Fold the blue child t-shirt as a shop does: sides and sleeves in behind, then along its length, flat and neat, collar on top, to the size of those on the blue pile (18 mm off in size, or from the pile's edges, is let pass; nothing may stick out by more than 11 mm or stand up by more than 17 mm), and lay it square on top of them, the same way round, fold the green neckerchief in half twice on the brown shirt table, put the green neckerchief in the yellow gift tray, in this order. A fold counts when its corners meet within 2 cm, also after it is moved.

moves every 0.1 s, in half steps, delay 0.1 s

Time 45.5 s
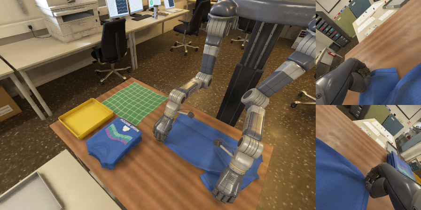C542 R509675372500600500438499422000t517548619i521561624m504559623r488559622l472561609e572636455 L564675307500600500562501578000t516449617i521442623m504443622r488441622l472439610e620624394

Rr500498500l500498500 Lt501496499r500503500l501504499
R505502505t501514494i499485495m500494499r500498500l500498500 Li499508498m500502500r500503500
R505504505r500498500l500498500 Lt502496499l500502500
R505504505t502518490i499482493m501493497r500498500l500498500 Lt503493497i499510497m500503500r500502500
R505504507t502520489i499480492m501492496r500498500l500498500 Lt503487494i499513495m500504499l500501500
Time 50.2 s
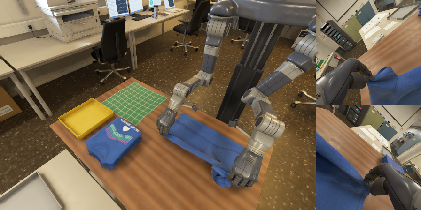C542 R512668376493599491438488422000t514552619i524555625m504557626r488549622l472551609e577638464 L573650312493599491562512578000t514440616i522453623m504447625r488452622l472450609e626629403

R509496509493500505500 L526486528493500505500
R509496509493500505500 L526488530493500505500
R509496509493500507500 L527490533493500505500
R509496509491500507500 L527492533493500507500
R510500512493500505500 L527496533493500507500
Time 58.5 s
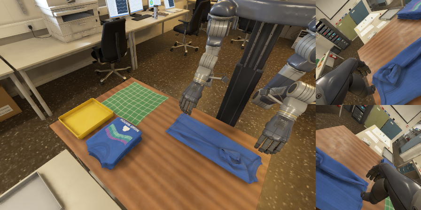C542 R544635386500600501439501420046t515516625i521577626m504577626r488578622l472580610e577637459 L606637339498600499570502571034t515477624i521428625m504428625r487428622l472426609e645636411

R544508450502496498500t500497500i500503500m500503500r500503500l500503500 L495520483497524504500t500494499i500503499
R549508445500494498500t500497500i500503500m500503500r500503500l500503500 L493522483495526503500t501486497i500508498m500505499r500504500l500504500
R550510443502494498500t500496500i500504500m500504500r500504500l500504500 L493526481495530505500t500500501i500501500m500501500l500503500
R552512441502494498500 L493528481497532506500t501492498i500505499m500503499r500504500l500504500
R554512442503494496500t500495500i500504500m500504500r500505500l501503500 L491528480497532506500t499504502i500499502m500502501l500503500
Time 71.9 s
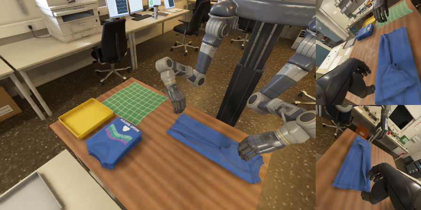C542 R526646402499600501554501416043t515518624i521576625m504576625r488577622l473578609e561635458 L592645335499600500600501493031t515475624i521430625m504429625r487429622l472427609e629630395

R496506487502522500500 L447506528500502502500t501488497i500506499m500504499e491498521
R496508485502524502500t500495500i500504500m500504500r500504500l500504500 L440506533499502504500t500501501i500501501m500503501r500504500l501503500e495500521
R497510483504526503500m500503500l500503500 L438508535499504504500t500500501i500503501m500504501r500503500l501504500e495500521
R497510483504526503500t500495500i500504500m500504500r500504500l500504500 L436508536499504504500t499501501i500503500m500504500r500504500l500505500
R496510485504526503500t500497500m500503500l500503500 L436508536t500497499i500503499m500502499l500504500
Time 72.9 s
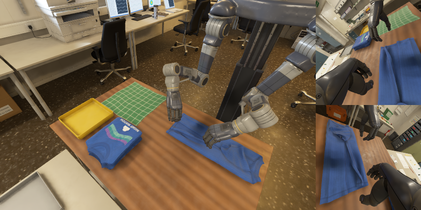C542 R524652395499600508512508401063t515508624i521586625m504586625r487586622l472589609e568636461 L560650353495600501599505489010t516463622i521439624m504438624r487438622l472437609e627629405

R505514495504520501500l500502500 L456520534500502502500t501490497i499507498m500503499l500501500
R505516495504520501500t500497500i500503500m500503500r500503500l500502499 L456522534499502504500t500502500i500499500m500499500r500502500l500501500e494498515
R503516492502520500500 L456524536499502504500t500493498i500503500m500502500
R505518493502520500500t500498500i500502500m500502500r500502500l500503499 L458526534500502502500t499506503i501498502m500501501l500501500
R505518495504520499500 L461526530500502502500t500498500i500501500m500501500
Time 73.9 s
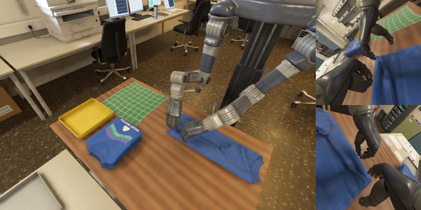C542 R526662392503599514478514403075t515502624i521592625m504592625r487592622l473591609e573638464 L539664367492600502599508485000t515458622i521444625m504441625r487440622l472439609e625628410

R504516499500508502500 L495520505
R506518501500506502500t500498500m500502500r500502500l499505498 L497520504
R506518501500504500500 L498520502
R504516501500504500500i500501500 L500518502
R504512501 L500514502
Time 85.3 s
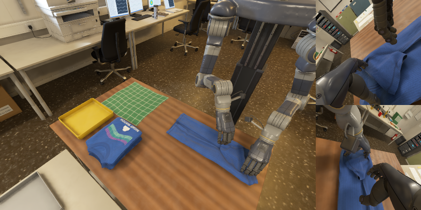C542 R580656364498599510522510403065t515507624i521587625m504587625r488587622l473588609e572635453 L608674339499600500562501578096t515512623i521394624m504394625r488397622l472399604e686634407

R514508478500502500500 Lm500495499r500498500l500498499
R511510480500504500500 Lt500501500i500499500m500496499r500497500l500498499
R511514481 Lt500498501i500499500r500498500
R511518481500504500500 Lm500499500
R509522481 Lt500498501
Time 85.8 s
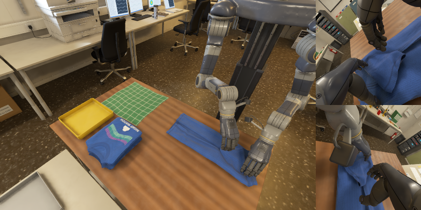C542 R584660358498599511519511402065t515507624i521587625m504587625r488587622l473588609e572634449 L608675339499600500562501578096t515513623i521395624m504390624r488393622l472396602e686634407

R509526481498502500500 Lm500501501
R509526481498502500500
R508524485 Li500499500m500502501
R506518489500502500500 Lt500499500
R505512495 Lm500503500
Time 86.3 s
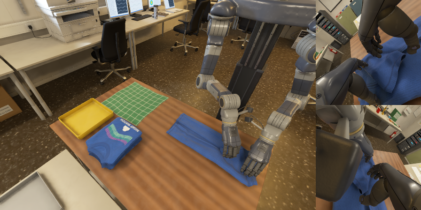C542 R586666353498599511517511402065t515507624i521587625m504587625r488587622l473588609e572633447 L608674339499600500562501578096t515513623i521394624m504391625r488393622l472396602e686634407

R502506498
Lt500499500m500504500
R500498502 L502500502m500504501
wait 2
Lt500501500m499503501
R500500502
R499502504
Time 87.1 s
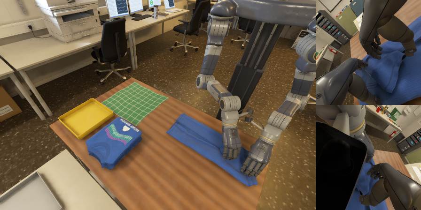C542 R586667352498599510517511402065t515507624i521587625m504587625r488587622l473588609e572633447 L608674339499600500562501578096t515512623i521394624m504393625r488393622l472396602e686634407

R499506506 Lm500503501
R501508508
R500510510
R500510510
R498508512
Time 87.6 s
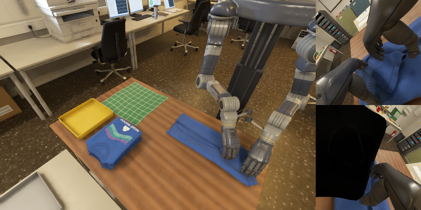C542 R586670354498599511517511402065t515507624i521587625m504587625r488587622l473588609e572634449 L608674339499600500562501578096t515513623i521394624m504394626r488393622l472396602e686634407

R498504514
R499502518
R501502522 Lm500503500
R500502526
R500502528
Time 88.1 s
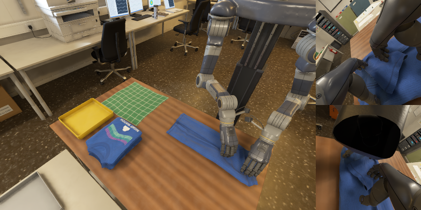C542 R586671359498599510517511402065t515507624i521587625m504587625r488587622l473588609e573636454 L608674339499600500562501578096t515513623i521394624m504394625r488393622l472396602e686634407

R501500531 L502502502
R501500531
R500502528
R498502528
R497500530i500499500 Lm500501501
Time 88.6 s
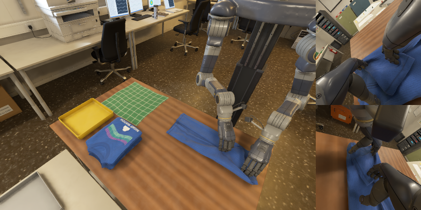C542 R586671366498599510517510402065t515507624i521587625m504587625r488587622l473588609e575637460 L608674339499600500562501578096t515513623i521394624m504394625r488393622l472396602e686634407

R497500532i500498500
R495502534500498500500
R495502534i500496500
R495500532500498500500 Lm499500500
R495502532i500492500m500499500
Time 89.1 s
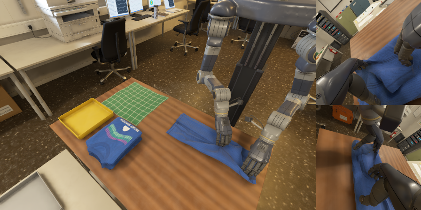C542 R584671374498600509518509402068t515507624i521592625m504587625r488587622l473588609e577638469 L607674339499600500563501578096t515513623i521394624m506396626r488393622l472396602e686634407

R495502532502498500500i499490500 Lm498498500
R496502528i499489500 Lm498497500
R499500520500498500500
R500500514
R498500510i500497501
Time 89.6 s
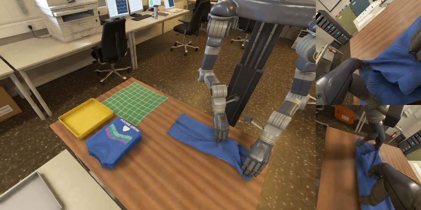C542 R583672380498600510519510402063t515507624i520584625m504586625r488587622l473588609e579638474 L608674339499600500562500578096t515513623i521394624m504394626r488393622l472396602e686634407

Lt499499500m499499499
Ri501498500
Ri501498500
Ri500499500
hold
Ri500499500
R500498498i500499500
R501498496i501500500 Lt500499500m500500501
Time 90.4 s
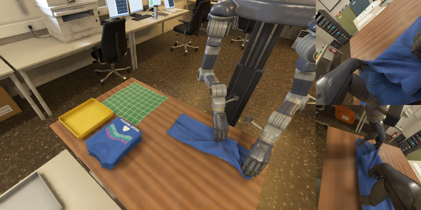C542 R583671380498600510519510402063t515507624i521585626m504586625r488587622l473588609e579638475 L608675339500600500562500578096t515512623i521394624m503393625r488393622l472396602e686634407

R501500492 Lt500498500
R500500488
R499498484i499500500 Lt501497500
R497498479i499501500
R498500477 Lm501500500
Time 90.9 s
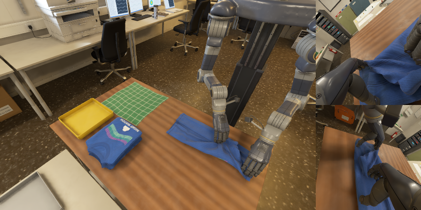C542 R583672376498599510519510402064t515507624i521585626m504586625r488587622l473588609e578638471 L608675339500600500562500578096t516509623i521394624m504393626r488393622l472396602e686634407

R498500477
R497498479
R499498480 Lt500499501
R499498482
R499498484
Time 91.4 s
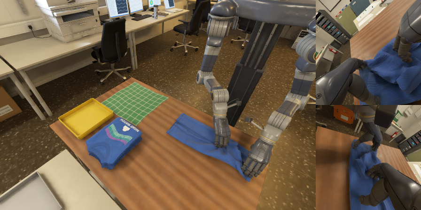C542 R582671370498599510520510402064t515507624i521586626m504586625r488587622l473588609e576638465 L608675339500600500562500578096t516509623i521394624m504393626r488393622l472396602e686634407

R498500488
R497500491
R499496496 L502496502t499500500
R500492498 L502492500m500500499
R500488500 L504488499t499501500
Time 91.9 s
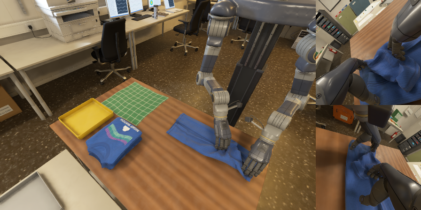C542 R582671368498599510519510402064t515507624i521586626m504586625r488587622l473588609e575637462 L608674339500600500562500578096t515508623i521394624m504393625r488393622l472396602e686634407

R500484500 L504482499t500503500
R500482500 L504478499t500504499
R500480502 L504474499t500501500i500501501m500502501r500501500l500501500
R497478506 L504472499t499500500i500501500m500501501l500501500
R495474507 L504468501t500498501i500502501m500502501r500502500l500501501
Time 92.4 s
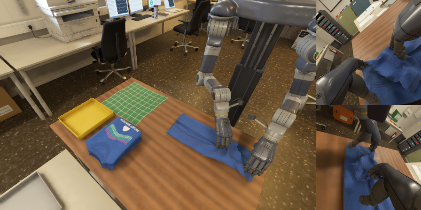C542 R582666368498600510520510402064t515507624i521586626m504586625r488587622l473588609e574637461 L609668338499600500562500578096t515511623i521396625m504395625r488394622l472397603e684635408

R492470513498504500500 L504460501l500502501
R489464519496506499500t500501500i500501500 L504454501t500497501i500501500m500503500r500503500l500501501e474506500
R484460524496508499500i500499500 L504450501t500492502i500504501r500506500l500504502e463508502
R482458525496508499500m500499500r500499500l500499500 L504446501t500496500i500503500r500502500l500499500e448510508
R481458527494510499500t500505500 L504444501t500496501i500502501r500502500l500502501
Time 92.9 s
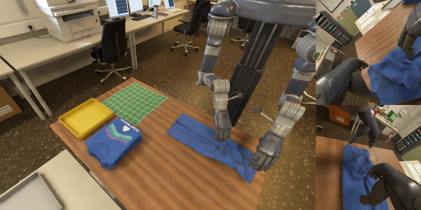C542 R578656372499600507514507401063t515508624i521585626m504586625r488587622l473588609e575638463 L610656338499600500562500578090t515504625i521400626m504397626r488400622l472400604e675637409

R479458529494510501500t500501500r500499500 L504444501t500487502i500507501m500504500r500503500l500503501
R481460529496510501500 L506446501t500499500i500503500l500501501
R481462527496508499500t500499500i500499500m500499500r500499500 L506450501t500500499m500504500r500504500
R484466524496508499500 L504458501i500500499m500504500l500502501
R487472520496506499500 L504464501t500496500m500502500r500502500l501504502
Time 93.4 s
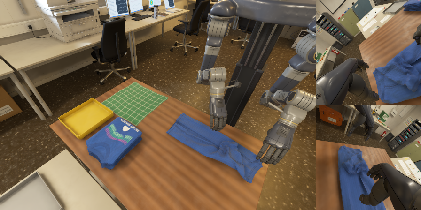C542 R573646379500600502505502400060t515509624i521584626m504585625r488585622l473587609e576638466 L612642337499600500562500579083t515501625i521404626m504403626r488404622l472401605e653637412

R492480515496504499500 L504474503t500500499i500500499m500502500l500499500
R494486511498504500500 L502482502t500493501i500503501m500502500l500502501
L502490500t501481500i500510501m500507500l500502501
Lt500502500i500501500m500501500
Li500497499
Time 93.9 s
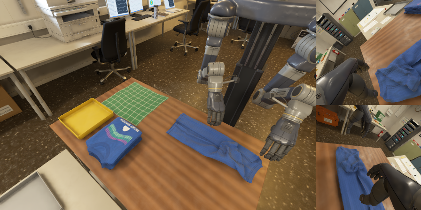C542 R571643381500600500502500400060t515509624i521584626m504584625r488585622l473587609e577638467 L612638337500600500562500578064t516489626i521412626m504408626r488405622l472405607e646636412

hold
Rt500501500i500501500r500499500l500499500 L500500502t500504499i500498500m499500500r500501500
R496498501500502500500i500499500 L500502502
R489500502500504500500t500502500i500498500m500498500r500498500l500498500 L498502500500502500500t500499500i500503500m500503500r500503500l500502501
R477504502500508500500t500505500 L495506495t500497500i500502500m500501500r500503500
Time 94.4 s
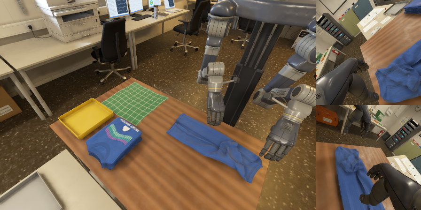C542 R570643381500600500501500400059t515510624i521584626m504584625r488584622l473586609e576638467 L612638337500600500562500578078t515500624i521407626m504407626r488406622l472405607e646636412

R467506503500512500500t500503500m500498500r500498500l500498500 L489508492500504498500t500486501i500507501m500504500r500506500l500505502
R457508503502516500500t500505500i500497500m500498500r500497500l500498500 L487512490500504498500t500496500i500504500m500505500
R449512504502518500500t501514498i500492499m500496499r500495500l500496500 L486516488500504500500t500498500i500506500r500505500l500505501
R441512505502520500500t500502500i500496500m500496500 L484518485500506500500t500500499i500500499m500505500r500505500l500505501
R437512504502524500500t500509499i500495500m500496500r500495500l500495500 L484518485502506498500t500495500i500505500m500505500r500505500l500505500e472492496
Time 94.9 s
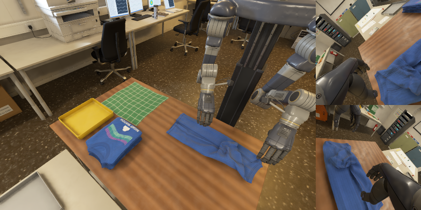C542 R557646381500600501486502401042t516521623i521577625m504579625r488579622l473581609e576638467 L608642333501600501566499575064t515493625i521414626m504413626r488414622l472413609e642635411

R433514504502526500500t499497501i500498500m500499500r500497500l500498500 L482520483502506498500t500497500i500503500m500505500r500505500l500505500e470490495
R431518503502526500500t500503500i500497500m500499500r500496500l500495500 L480522483500506498500t500494500i500507500m500508500r500505500l500504500e479492495
R430518505502524500500t501513497i500491498m500495499r500497500 L480524483500506498500t500491500i500509500m500505500r500505500l500504500
R433518504502524500500t500502500i500496500m500496500r500496500l500495500 L482526483500506500500t500490500i500507500m500508500r500508500l500507500
R435518504502524500500m500496500 L482526483502506500500t500491500i500505500r500505500l500504500
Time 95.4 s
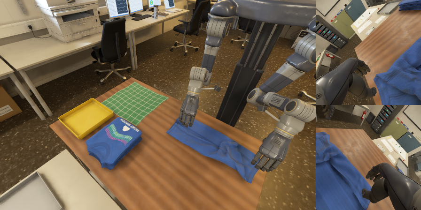C542 R538650382501600504463504407028t516529623i521569624m504574625r488573622l473575609e574637464 L603649328503600503570496572044t515482625i521424626m504422626r488422622l472421609e636634409

R439518504502524500500t499496502i500500501m500496501r500496500l500497500 L482526485502506500500t500496500i500506500m500506500r500505500l500504500
R445518503500522500500t500499501m500496501 L486524488500506498500t500496500i500506500m500506500r500505500l500504500
R451520502500518500500t500504500i500497500m500499500l500498500 L487524490t500496500i500507500m500506500r500505500l500504500
R461520502500514500500t501515496i500491498m500497498 L489524492500502500500t500495500m500505500r500505500l500505500
R471520502500512500500t500501500i500499500m500498500 L493524493500504500500t500490498i500506499m500503499r500504500l500505500
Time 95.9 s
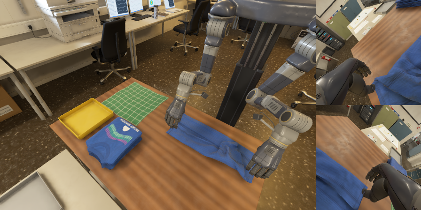C542 R525656382503600504447505415028t515527624i521568625m504570625r488569622l472572609e572637462 L599655325504600504573495568029t515476625i521432626m504431626r488430622l472427609e634633407

R479520503500510502500t500496501 L497524495t500497500i500502500m500502500l500502500
R484522501500508502500r500499500 L496524497t500495498i500504499m500502499r499502500l501503500
R488526502500506500500 L496526499t500502500i500499500m500501500
R490530500500506500500 L498526500500502502500i501500500r500501500l500502500
R492530501500506500500 L498526500i500499500
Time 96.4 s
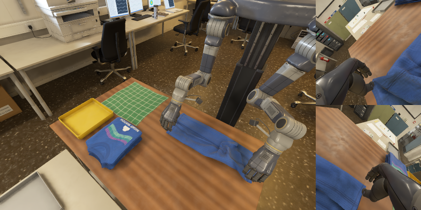C542 R519663382503600504440505420027t515526625i521568625m504568626r488569622l472571609e572637462 L597663324504600504574495567020t515470624i521435625m504434625r487434622l473432609e636634407

R492528501500504500500 L500526500t500501501
R494526501500504502500 L500524500
R498522502 L500520500
R502518502 L500518502
R502516502 L500516502e497500504
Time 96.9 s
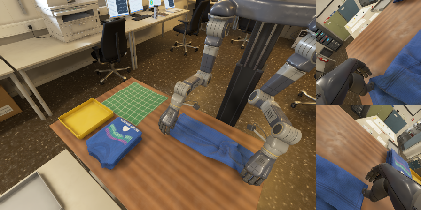C542 R517670382503600504438505422027t515526625i521568625m504568626r488568622l472571609e573637463 L597670323503600504575495566021t515471625i521435625m504434625r488434622l472432609e639634408

R502514502 L502516502
R500512500 L502514500
R500512500 L502514500
R502510500 L502512502
R502510502 L500510502
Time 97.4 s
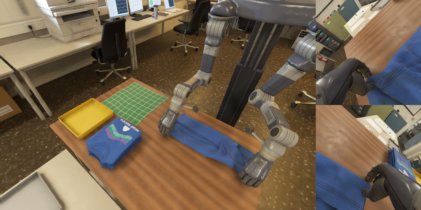C542 R517674382503600504438505422027t515526625i521568625m504568626r488568622l472571609e574637464 L597674323503600504575495566021t515471625i521435625m504434625r488434622l472432609e640635409

R502508502 L500508502
R502506502 L502506502
R502506502 L502504502
hold
hold
Li501500501
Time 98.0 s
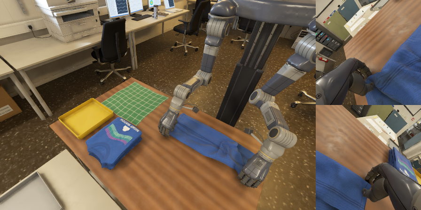C542 R517675382503600504438505422027t515526624i521568625m504568626r488568622l472571609e574637464 L597675323503600503575495567021t515471625i521435625m504435625r488434622l472432609e640635409

R502506502t500501500m500499500r500497500l500496500 Lt500499499i501499500r500503500l500502500
Rt500506499i500497499m500498499r500494500l500493500 Lt501492498i500502499m500501499r500505500l500505500
R503506505t500503500i500497500m500496500r500497500l500497500 L502506502t501486496i500505498m500503499r500505500
Rt501505499i500498500m500499500r500497500l500497500 L504504503t502483495i499508498m500504499
R503506505t500502500m500498500r500499500l500499500
Rt500502500r500497500l500496500 L504502503m500502500
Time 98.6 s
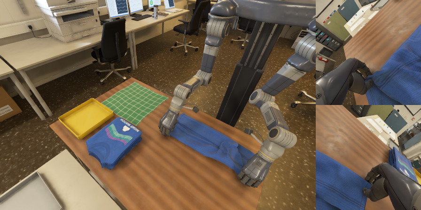C542 R517675382503600504438505422023t515528624i521565625m504566625r488564622l472566609e574638464 L597675323503600504575495566004t516458621i521440624m504438624r488440622l472437609e640635409

R503506505t501507498i500497499m500498499 Lm500502500r500501500l500501500
R503506505t500504500i500496500m500496500r500499500l500499500 L504502503i500504499l500502500
R503506505t500504500i500499500m500499500r500498500l500499500 Lr500501500
R503506505t501509498i500497499m500498499 L504502503t500494498i500505499m500502499r500501500
R503506505t502516495i500492497m500496498r500497500l500497500 L504502503
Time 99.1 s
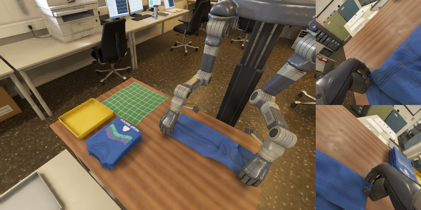C542 R518675383503600504438505422016t515531624i521563625m504563625r488561622l472562609e574638465 L597675324503600503575495566003t516457621i520440624m504439624r488441622l472439609e641635409

R503506505i500493498m500496499 Lr500501500
R503504505t501510497 L504502503500500498500m500502500l501501500
Ri500496499m500498500r500499500 Li500506499
R505502505t500506498 L505502505r500501500
Ri500495499m500497499r500499500l500499500 Lt500493498m500503499l500501500
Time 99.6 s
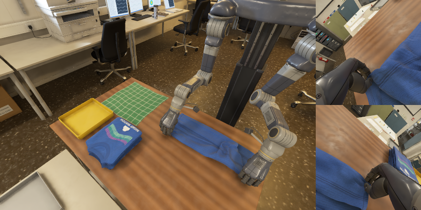C542 R518675383503600504438505422002t516542621i521558624m504560624r488558622l472560609e575638466 L597675324503600503575495566002t516457621i521440624m504440624r488442622l473440609e642635409

R505502505r500498500 Li500506498r500501500
R503502505t501506498i500495499l500498500 L504504503r500501500l500501500
Rm500497500 Lt500492497l500501500
Li500507498
Rt501507498i499495498r500499500
Rm500497499l501499500
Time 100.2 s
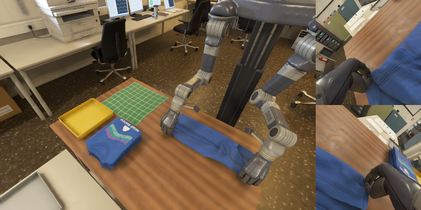C542 R519675384502600504438505422000t516543621i521558624m504559625r488555622l472557609e575638466 L598675324503600503574495567002t516457621i521440625m504440624r488443622l473442609e642635409

Ri499494499m500496499 Lm501503499
Rt501507497r500499500 Lr500501500
Rt501508497i500493498l500499500
Rm501496498r500498500
Rt501509497i500493497l500499500
Ri500493498 Lt500492497
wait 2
R502502502l500499500 L504502503
R503498505i499492497 L504498503
R503492505 L504492503500498500500
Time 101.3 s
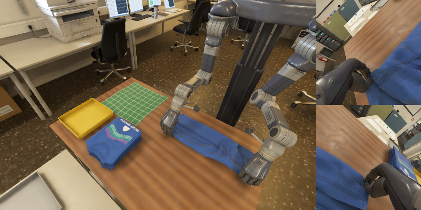C542 R519675384502600504438505422000t516543622i521557625m504558625r488553622l473555609e575638466 L598675324503600503575495566002t517457622i521440625m505440624r488444622l473442609e642635409

R503488505498500500500 L504486501498496502500
R502484502498500502500 L504484501498496502500m500503499l500501500
R503482505498500502500 L504482503500496502500
R504482503498500502500 L506482501500496502500
R503484505498500502500 L506482499498496502500
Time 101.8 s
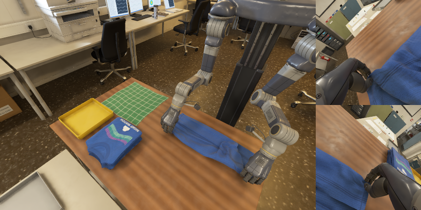C542 R519671384502600503438503422000t516543622i521557625m504558625r488553622l473555609e576638467 L598671324502600503572497569001t517457622i521440625m504441624r488444622l472443609e643636410

R503482505498500502500 L506482499498494502500
R505480507497500504500 L509480497495492503500
R505478509495500503500 L511480498495492503500
R505478507495500503500 L511480498497492504500
R503480507495500503500 L511480496497492504500
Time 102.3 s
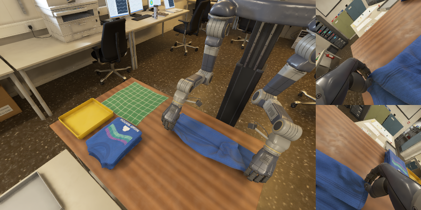C542 R520666386499600499438499422000t516543622i521557625m504558625r488553622l473555609e577638469 L600666323500600500568501573001t516457622i521440625m504441624r488444622l472443609e645636410

R503482507495500503500 L511482496495492503500
R503484507 L511484498495494503500
R503486507498500502500 L509486497497494504500
R503490505498500502500 L506490499
R501492504 L504494501498498500500
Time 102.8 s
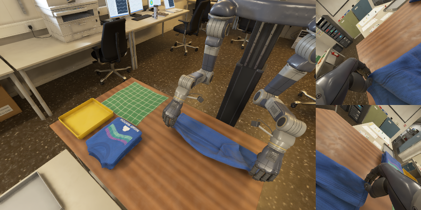C542 R520662387497600497438496422000t516543622i521557625m504558625r488553622l473555609e578638470 L602662322497600497563505577001t516457622i521440625m504441624r488444622l472443609e647637411

L502496500498498500500
hold
hold
hold
R502496500500500502500 L502496500
R500492500 L504492499500500502500
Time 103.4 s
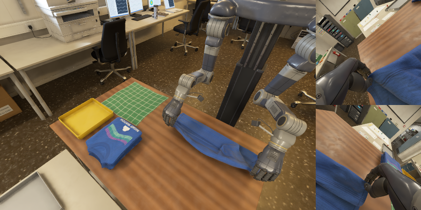C542 R520661387497600496438495422000t516543622i521557625m504558625r488553622l473555609e579638470 L603661322497600496562505578001t516457622i521440625m504441624r488444622l472443609e647637411

R498486500498500502500 L505486497
R498480502 L505480495498500502500e478496499
R496476501498500502500 L503476492
R496474499 L503474492498500502500
R496474497498500502500 L503472492
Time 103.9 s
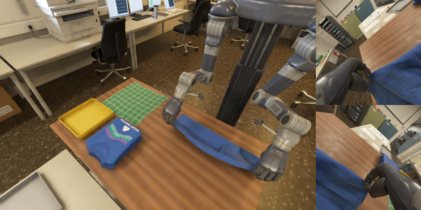C542 R519657387495600495438493422000t516543622i521557625m504558625r488553622l473555609e577638469 L603657320496600495562507578001t516457622i521440625m504441624r488444622l472443609e642636410

R496472497498500502500 L501472494498500502500
R495470495498500502500 L499472494m500503499
R493468493498500502500 L495470493498500502500
R491464491498500502500 L493464491
R491460491498500502500 L492460489498500502500
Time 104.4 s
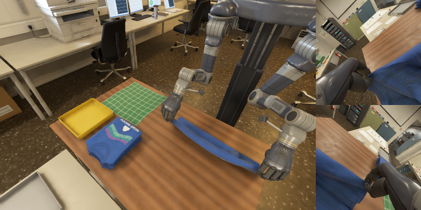C542 R518649385494600493438490422000t516543622i521557625m504558625r488553622l473555609e574638465 L603649317494600493562509578001t516457622i521440625m504441624r488444622l472443609e635633407

R490456488 L488456486
R488454486498500502500 L488456484498500502500
R486454484 L488454484
R486454484498500502500 L488454484498500502500e455472477
R486454484 L486454484498500502500
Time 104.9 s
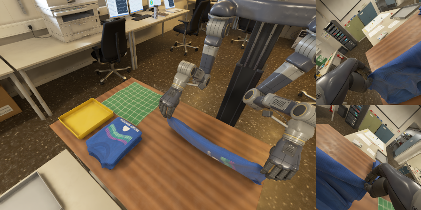C542 R514637380493599491438488422000t516543622i521557625m504558625r488553622l473555609e568635456 L599637313493599491562511578001t516457622i521440625m504441624r488444622l472443609e624628401

R486456484 L486456484498500502500
R488460486500500502500 L488458484
R488462486 L490462486498500502500
R490466488498500502500 L491468491
R493472491 L493474491
